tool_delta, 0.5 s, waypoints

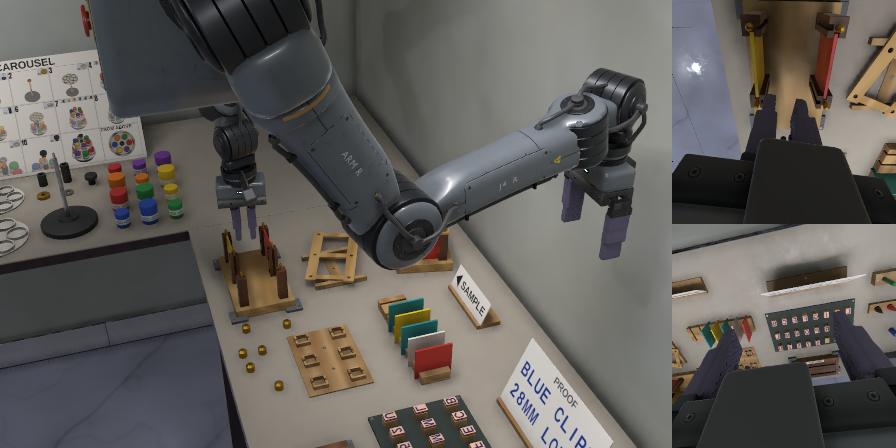R 352 667 1006, 0 100 0, 29 0 -96, 94. L -208 908 1397, 1 100 1, 99 -1 12, 18. Base. Camera 1035, -1 54 84, 100 3 0

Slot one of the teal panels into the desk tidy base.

R500500500 L413625509500499569500 B500500500
